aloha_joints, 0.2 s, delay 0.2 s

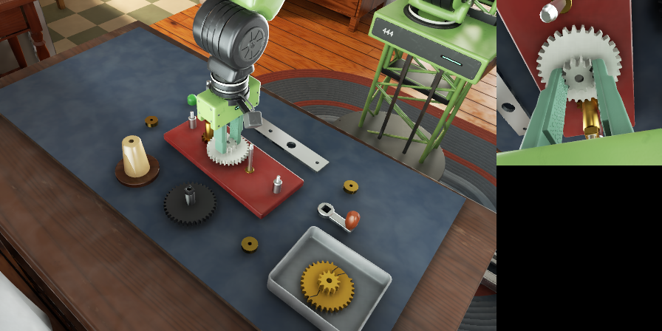R joints 0 45 96 0 39 90, 906 0 53, 0 0 -100, 100 1 0, 28. Torso joints 583. Camera 1302 413 606, -51 -46 -73, -71 71 5
[-0.001, 0.779, 1.676, -0.004, 0.684, 1.565, 0.27, 0.583]

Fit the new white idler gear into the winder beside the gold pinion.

[-0.001, 0.787, 1.680, -0.004, 0.671, 1.565, 0.00, 0.583]
